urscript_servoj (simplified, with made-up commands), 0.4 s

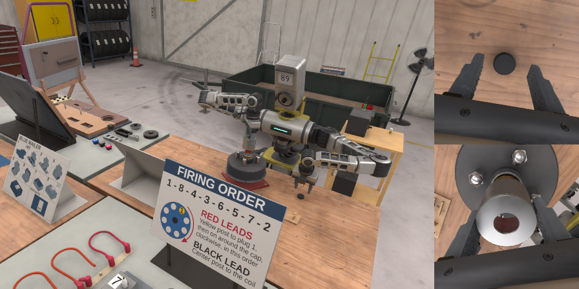R joints 118 33 -79 116 -57 101 135, 301 -86 240, 0 0 -100, -72 -69 0, 63. L joints 94 62 -94 134 -74 93 -110, 264 210 58, -26 0 -97, 2 100 0, 56. Torso joints 322. Base. Camera 1434 422 865, -75 -46 -47, -55 83 6
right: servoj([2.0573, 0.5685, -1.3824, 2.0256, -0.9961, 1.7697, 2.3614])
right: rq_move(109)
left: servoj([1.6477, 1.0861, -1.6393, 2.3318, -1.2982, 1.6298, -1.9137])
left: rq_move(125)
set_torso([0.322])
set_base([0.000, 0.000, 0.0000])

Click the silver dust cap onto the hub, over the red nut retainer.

right: servoj([2.0263, 0.5767, -1.4030, 2.0673, -1.0319, 1.7354, 2.3748])
right: rq_move(132)
set_base([0.000, 0.000, -0.0002])
